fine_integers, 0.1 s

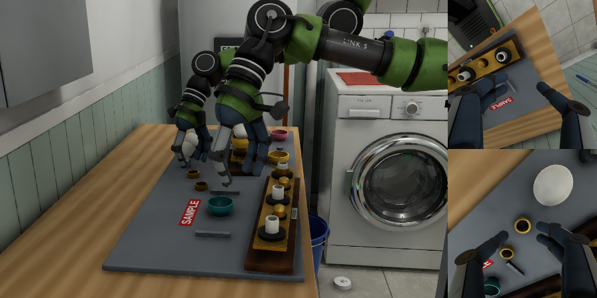R 598 -104 63, 0 0 -100, -54 -84 0, 45, tips 0 -32 145, 12 30 146, -12 31 146. L 437 285 191, 0 0 -100, 57 82 0, 46, tips 0 32 145, 12 -31 146, -12 -31 146. Base. Camera 373 971 470, 12 -94 -33, -99 -13 -1
59775,-10435,6329,-30157,8769,61,4484,0,-3154,14524,1152,3029,14624,-1151,3051,14644,43684,28515,19100,-9409,-29951,-14,4644,0,3227,14527,1151,-3132,14631,-1152,-3122,14629,0,0,0

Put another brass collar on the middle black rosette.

59786,-10487,6045,-30160,8768,61,4513,0,-3162,14519,1151,3116,14618,-1152,3062,14637,43722,28515,19094,-9409,-29950,-11,4665,0,3320,14552,1152,-3146,14625,-1151,-3135,14624,0,1,0
